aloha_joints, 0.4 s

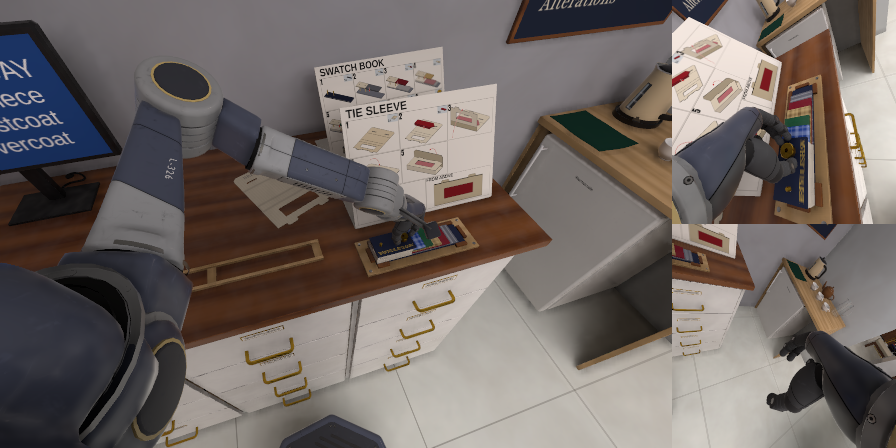R joints 13 105 77 122 -78 -114 -120, 251 -452 239, 0 0 -100, 99 -17 0, 63, tips 15 8 124, 24 85 125, 6 86 125, -10 40 66, -21 39 60. L joints 21 98 -119 89 61 -37 65, 551 28 64, 0 0 -100, -91 42 0, 28, tips 15 -25 124, 24 -68 125, 6 -68 125, -10 -39 64, -22 -40 57. Torso joints 758. Base. Head 21 50. Camera 106 27 604, 60 23 -77, 36 -93 0
[0.366, 1.710, -2.081, 1.547, 1.069, -0.646, 1.133, 0.29, 0.015, -0.025, 0.124, 0.024, -0.068, 0.125, 0.006, -0.068, 0.125, -0.010, -0.039, 0.064, -0.022, -0.040, 0.057, 0.231, 1.824, 1.346, 2.134, -1.356, -1.988, -2.099, 0.65, 0.015, 0.008, 0.124, 0.024, 0.085, 0.125, 0.006, 0.086, 0.125, -0.010, 0.040, 0.066, -0.021, 0.039, 0.060, 0.758, 0.000, 0.000, 0.000, 0.367, 0.874]

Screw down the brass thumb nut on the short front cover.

[0.216, 1.676, -2.033, 1.519, 0.991, -1.087, 1.691, 0.29, 0.016, -0.026, 0.124, 0.023, -0.068, 0.125, 0.006, -0.068, 0.125, -0.010, -0.040, 0.066, -0.021, -0.040, 0.059, 0.231, 1.827, 1.340, 2.130, -1.360, -1.990, -2.096, 0.65, 0.015, 0.007, 0.124, 0.024, 0.086, 0.125, 0.007, 0.086, 0.125, -0.010, 0.040, 0.066, -0.021, 0.039, 0.060, 0.756, 0.000, 0.000, 0.000, 0.367, 0.872]
